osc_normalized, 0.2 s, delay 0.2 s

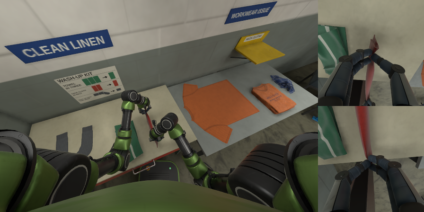R 297 15 1028, 0 0 -100, 37 -93 0, 0, tips 0 -10 144, 12 2 146, -12 1 146. L 506 110 1030, 0 0 -100, 38 -93 0, 0, tips 0 8 145, 12 -6 146, -12 -6 146. Base. Camera 102 1 1746, 54 0 -84, 1 -100 0

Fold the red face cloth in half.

[0.008, -0.018, -0.079, 0.000, 0.000, 0.000, 1.00, 0.000, 0.000, 0.000, 0.000, 0.000, 0.000, 0.000, 0.000, 0.000, 0.021, -0.046, -0.080, 0.000, 0.000, 0.000, 1.00, 0.000, 0.000, 0.000, 0.000, 0.000, 0.000, 0.000, 0.000, 0.000, 0.000, 0.000, 0.000]
